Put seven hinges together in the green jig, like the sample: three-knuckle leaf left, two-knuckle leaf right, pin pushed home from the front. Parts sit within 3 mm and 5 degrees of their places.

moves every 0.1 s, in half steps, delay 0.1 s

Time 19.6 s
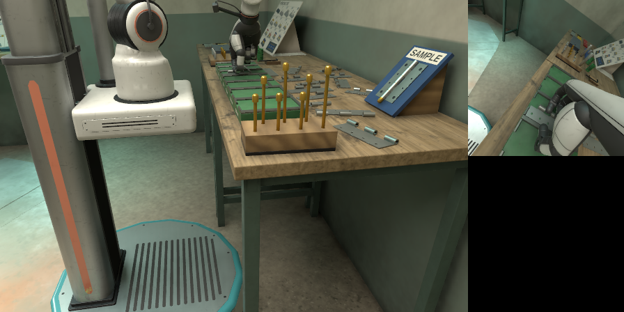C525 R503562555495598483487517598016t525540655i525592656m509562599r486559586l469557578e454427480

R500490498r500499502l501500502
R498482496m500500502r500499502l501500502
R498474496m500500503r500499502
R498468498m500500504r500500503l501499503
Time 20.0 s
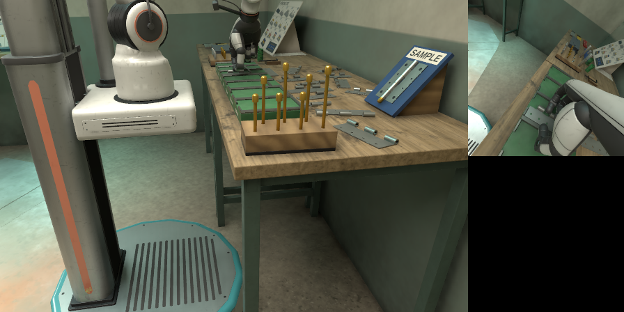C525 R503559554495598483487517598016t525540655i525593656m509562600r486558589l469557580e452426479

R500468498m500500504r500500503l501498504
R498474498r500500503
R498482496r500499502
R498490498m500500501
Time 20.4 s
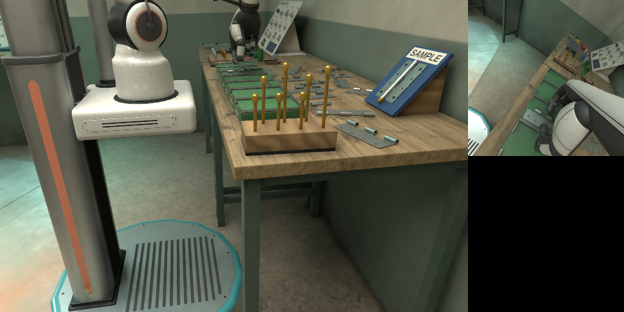C525 R503553555495598483487517598016t525540655i525593656m509562604r486558592l470555584e449426477

Rr500500501
hold
R498502496
R502500498t499498499i499502500
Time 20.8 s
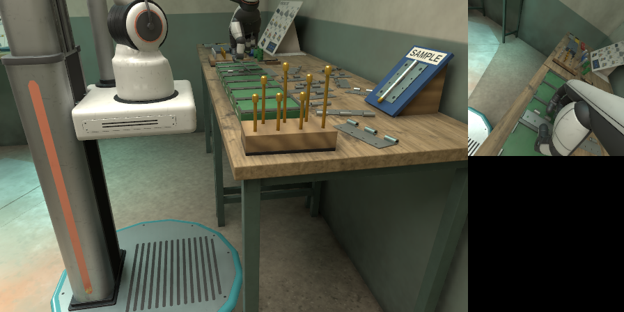C525 R503552555495598483487517598016t525540655i525593656m509562605r486557594l470555584e449425476

R516494501502498500500
R536488506504498500500
R561492513506496500500
R579500518508496500500
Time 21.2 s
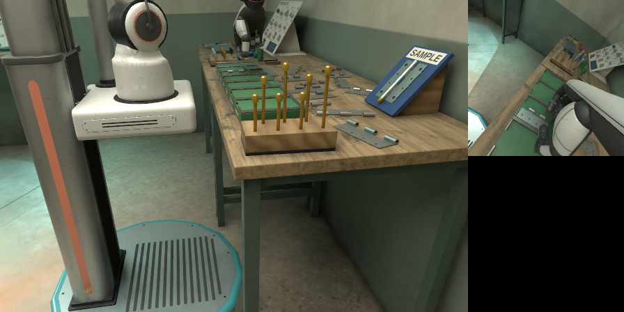C525 R509550556496599484486515598019t524538654i524595656m509562605r486557594l470555584e451426477

R591508519508496500500
R597512518508494498500
R601516520510494497500
R599518522510494497500
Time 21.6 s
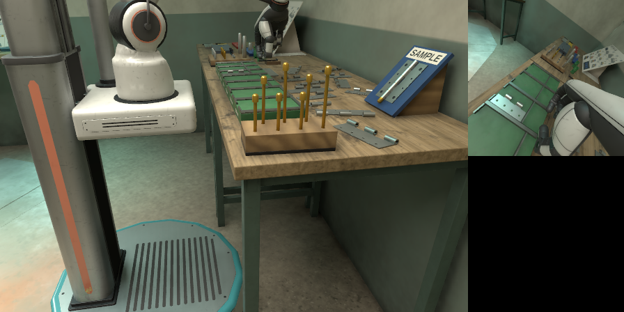C525 R530552561496599490482509598019t524538654i524595656m509562605r486557594l470555584e465430485

R599520522510494497500
R595522521510496497500
R585524517510496497500
R573528516508496498500
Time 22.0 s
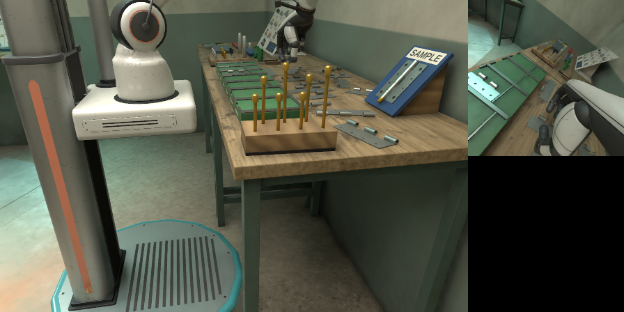C525 R552556567497600496477503597019t524538654i524595656m509562605r486557594l470555584e483440492

R549530511506498498500
R528528504
R510516501
hold
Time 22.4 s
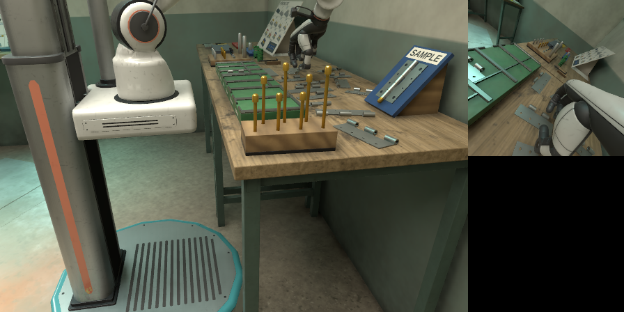C525 R562562569497600499476500597019t524538654i524595656m509562605r486557594l470555584e493448495

R496500498502500498500
hold
hold
hold
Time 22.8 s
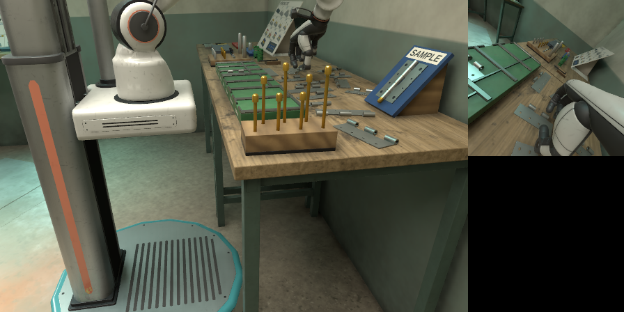C525 R562562569498600500476500597019t524538654i524595656m509562605r486557594l470555584e494449495

hold
R498498498
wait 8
R488508499500498500500
R478520499
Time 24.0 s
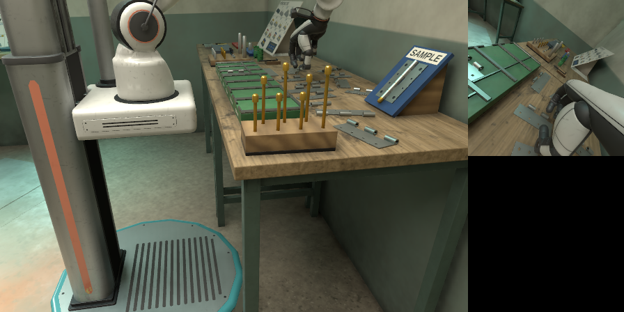C525 R562562569498600500476500597019t524538654i524595656m509562605r486557594l470555584e493448495

R476528499
R480532499500498498500
R488532499
R494528496500500500500
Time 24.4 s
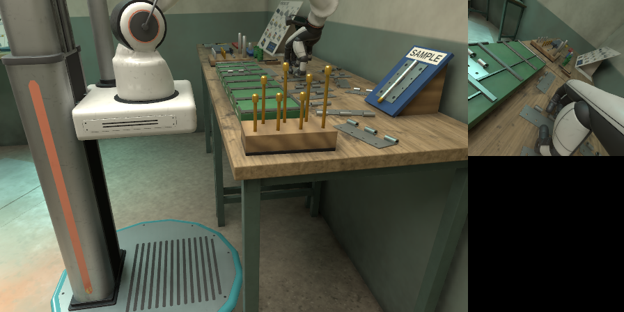C525 R557569570498600499474500597019t524538654i524595656m509562605r486557594l470555584e493449496

R498522496
R498516498
R498508498
hold
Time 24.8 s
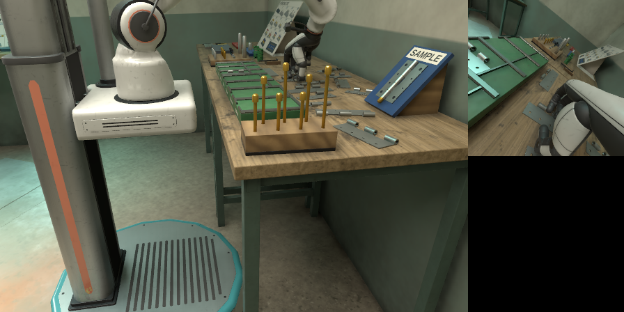C525 R557573570498600499474500597019t524538654i524595656m509562605r486557594l470555584e495450497

hold
R498502496
R498500496t500504501i500498501
Rt500506501i500496501
hold
Rt500498500i500495500
